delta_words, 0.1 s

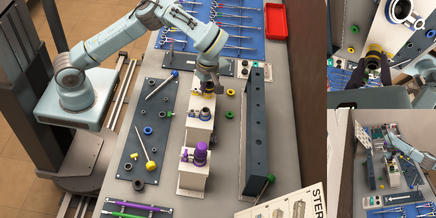R 132 757 707, 1 100 0, -87 0 -49, 35. Base. Camera 917, 0 77 63, 100 0 0

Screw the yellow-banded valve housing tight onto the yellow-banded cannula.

R left 3 down 1 away 8 cw 29 close 35 B500500500
